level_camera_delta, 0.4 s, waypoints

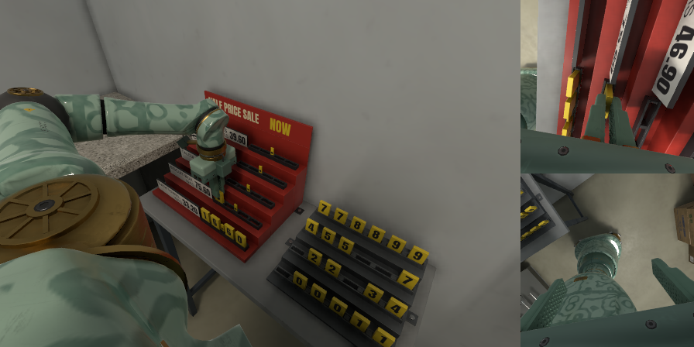R 286 126 -78, 0 100 0, 56 0 -83, 110. L -113 461 508, 0 100 0, 63 -1 78, 7. Base. Head 56 38. Camera 553, 0 62 78, 100 0 0

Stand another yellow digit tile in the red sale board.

R500500500 L500500500500500500519 B500500500 E500500
